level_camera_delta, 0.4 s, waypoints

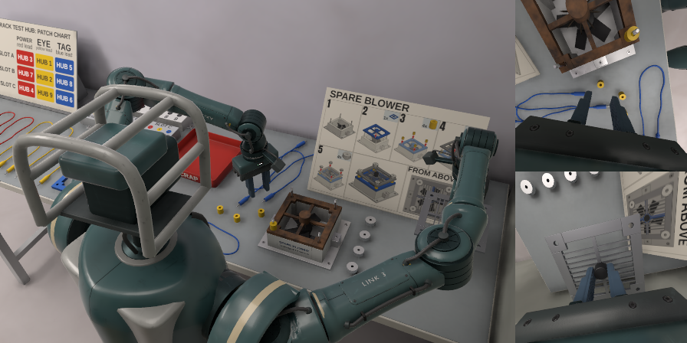R 398 823 746, 0 100 1, 43 -1 90, 22. L -58 863 906, 1 100 1, -87 1 -49, 34. Base. Camera 968, -5 66 75, 100 7 0

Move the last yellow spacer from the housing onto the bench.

R500499500500500500491 L520439440500500500500 B500500500
